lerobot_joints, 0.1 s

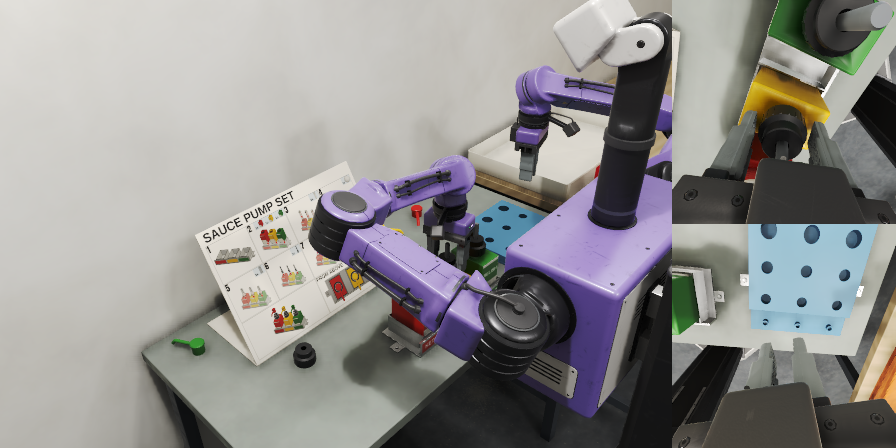R joints 136 86 61 124 -32 -128 70, 385 -350 221, 0 0 -100, 26 -97 0, 20. L joints 107 12 78 105 -48 -93 38, 383 -48 131, 0 0 -100, -98 -19 0, 55. Torso joints 718. Base. Camera -245 817 925, 63 -56 -54, -69 -72 -7
{"right_j1.pos": 136.3, "right_j2.pos": 85.5, "right_j3.pos": 61.0, "right_j4.pos": 124.2, "right_j5.pos": -31.8, "right_j6.pos": -127.9, "right_j7.pos": 69.8, "right_grip.pos": 21, "left_j1.pos": 106.7, "left_j2.pos": 12.2, "left_j3.pos": 77.5, "left_j4.pos": 104.6, "left_j5.pos": -48.4, "left_j6.pos": -93.0, "left_j7.pos": 38.0, "left_grip.pos": 58, "t1.pos": 717.5, "forward.pos": 0.0, "left.pos": 0.0, "turn_left.pos": 0.0}

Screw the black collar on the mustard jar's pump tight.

{"right_j1.pos": 136.3, "right_j2.pos": 85.6, "right_j3.pos": 61.0, "right_j4.pos": 124.2, "right_j5.pos": -31.7, "right_j6.pos": -128.0, "right_j7.pos": 69.8, "right_grip.pos": 21, "left_j1.pos": 112.6, "left_j2.pos": 10.6, "left_j3.pos": 72.5, "left_j4.pos": 104.6, "left_j5.pos": -45.6, "left_j6.pos": -86.6, "left_j7.pos": 65.0, "left_grip.pos": 58, "t1.pos": 717.2, "forward.pos": 0.0, "left.pos": 0.0, "turn_left.pos": 0.0}
